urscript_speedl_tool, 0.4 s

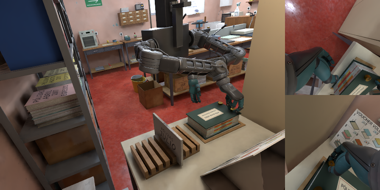R 412 483 686, 0 100 0, 50 0 -87, 15, tips 14 32 124, 24 63 125, 5 61 124, -10 43 56. L 303 509 879, -4 25 -97, -1 -97 -25, 41, tips 15 -19 124, 21 -74 125, 4 -75 125, -13 -75 121. Base. Camera 569, -6 45 89, 99 12 0

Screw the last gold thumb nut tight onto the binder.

speedl(in_tool([0.002, -0.002, -0.002, 0.01, 0.00, 1.53]), a=5) # right
rq_move(254) # right
set_thumb([0.000, 0.000, 0.000]) # right
set_index([0.000, 0.000, 0.000]) # right
set_middle([0.000, 0.000, 0.000]) # right
set_ring([0.000, 0.000, 0.000]) # right
speedl(in_tool([0.000, 0.000, 0.000, 0.00, 0.00, 0.00]), a=5) # left
rq_move(147) # left
set_thumb([0.000, 0.000, 0.000]) # left
set_index([0.000, 0.000, 0.000]) # left
set_middle([0.000, 0.000, 0.000]) # left
set_ring([0.000, 0.000, 0.000]) # left
set_base([0.000, 0.000, 0.000])
